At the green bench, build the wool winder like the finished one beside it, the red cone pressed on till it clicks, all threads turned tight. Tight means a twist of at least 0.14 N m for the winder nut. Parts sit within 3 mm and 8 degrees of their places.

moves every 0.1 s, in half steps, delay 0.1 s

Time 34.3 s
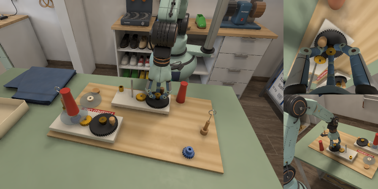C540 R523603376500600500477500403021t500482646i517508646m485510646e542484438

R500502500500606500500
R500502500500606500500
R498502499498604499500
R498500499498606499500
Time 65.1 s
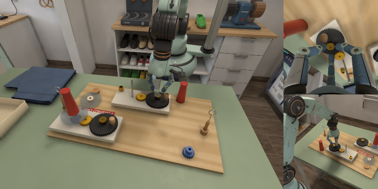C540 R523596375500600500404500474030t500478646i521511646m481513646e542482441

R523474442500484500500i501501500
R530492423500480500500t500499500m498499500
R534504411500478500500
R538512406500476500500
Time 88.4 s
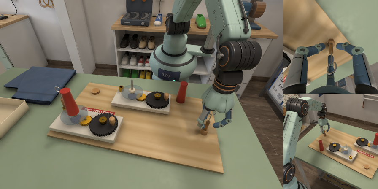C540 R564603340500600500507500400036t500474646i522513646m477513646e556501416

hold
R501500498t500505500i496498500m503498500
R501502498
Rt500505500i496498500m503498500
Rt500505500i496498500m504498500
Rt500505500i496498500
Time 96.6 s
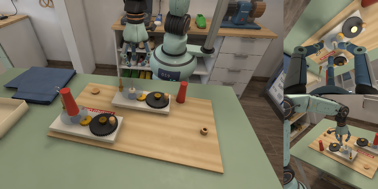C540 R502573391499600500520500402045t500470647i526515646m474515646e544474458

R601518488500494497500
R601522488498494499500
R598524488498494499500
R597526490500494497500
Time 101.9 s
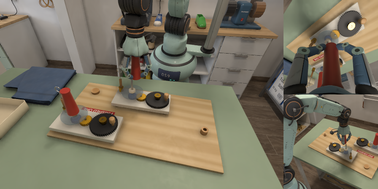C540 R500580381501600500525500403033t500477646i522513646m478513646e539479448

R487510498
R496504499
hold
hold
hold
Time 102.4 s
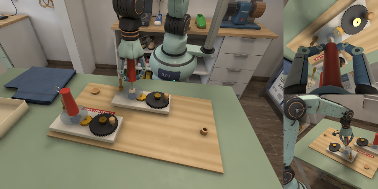C540 R496583381500600500524500403033t500477646i522513646m478513646e536480446

R500502500t500511496i486492494m515491493
R500506503
R499510504
R499510502t500512495
R500510500
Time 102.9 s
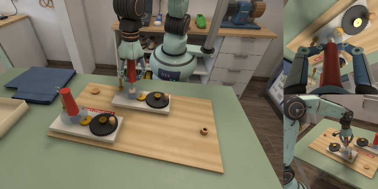C540 R496584382500600500524500403034t500477646i522513646m478513646e536481446

R500512500
R500510500
hold
hold
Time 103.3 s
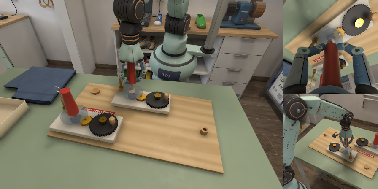C540 R496586382500600500524500403034t500477646i522513646m478513646e536481445

hold
R500510500
R500520500
R500532500
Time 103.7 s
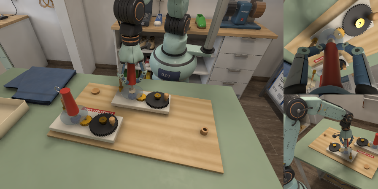C540 R496587382500600500524500403034t500477646i522513646m478513646e536481445

R500538500
R500534500
R500526500
R500520500
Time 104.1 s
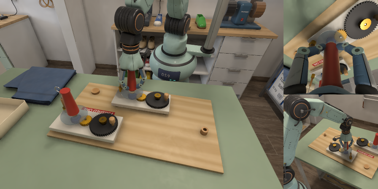C540 R496595382500600500524500403034t500477646i522513646m478513646e534483442

R500516500
R500520500t500513495i485492493m515490493
R500524500t500514494i483491492m518489492
R500526500t500516493i481489491m520488490
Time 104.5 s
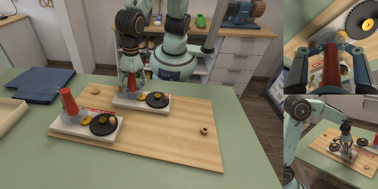C540 R496597382500600499524499403033t500477646i522513645m478513646e533484441

R500528500t500517493i480488491m521487490
R500528500t500517493
hold
hold
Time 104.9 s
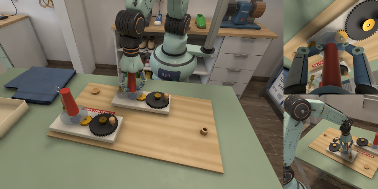C540 R496597382499600499524499403033t500477646i522513645m478513645e533484441

R500518500
R500508500
R500502500
R500496500
R500494500
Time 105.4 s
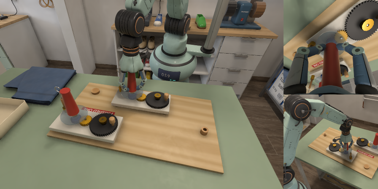C540 R496597382500600500524500403033t500477646i522513645m478513646e533484441

Rt500515494i483490492m518489491
Rt500516493i481489490m520488490
Rt500517492i480488489m521487489
Rt500513495i485491493m516490493
Rt500505498i495497498m506497498
Rt500499500i501501500m499501500
Rt500497500i503502500m497502500
R500496500t500495500i504502500m496502500
R500480500t500481500i515508500m485508500
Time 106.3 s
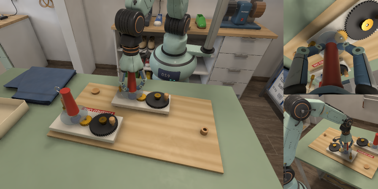C540 R496596382500600500524500403038t500475647i524514646m476515647e534484441

R500460500t500480500i515508500m485508500
R500434500t500485500i512507500
R500412500
R500400500t500499500
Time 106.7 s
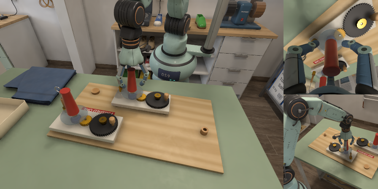C540 R496590382500600500524500403068t500457647i536521646m464521647e536481445

R502398504
R510406520
R523420537
R532442551
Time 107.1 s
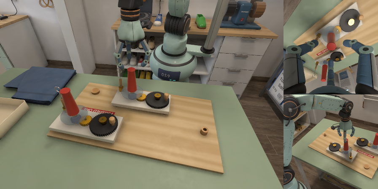C540 R497566383500600499524499403075t500455647i539523646m461523647e541477453

R534462558
R529480549
R521490533
R509496514
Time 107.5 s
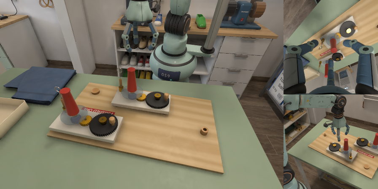C540 R503557395500600499524499403075t500455647i539523646m461523647e548472465

hold
R500500500
hold
hold
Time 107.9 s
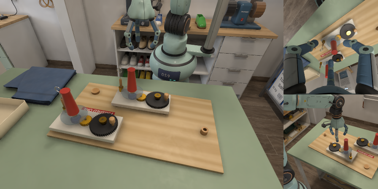C540 R505556397500600500524500403075t500455647i539523646m461523647e549472467

hold
hold
hold
hold
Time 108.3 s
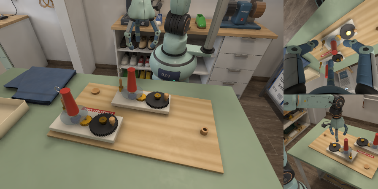C540 R505556397500600500524500403075t500455647i539523646m461523647e549472467

hold
hold
hold
hold
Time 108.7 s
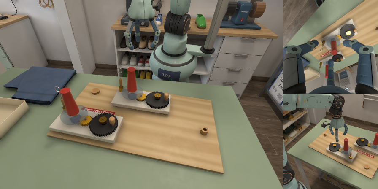C540 R505556397500600500524500403075t500455647i539523646m461523647e549472467

done
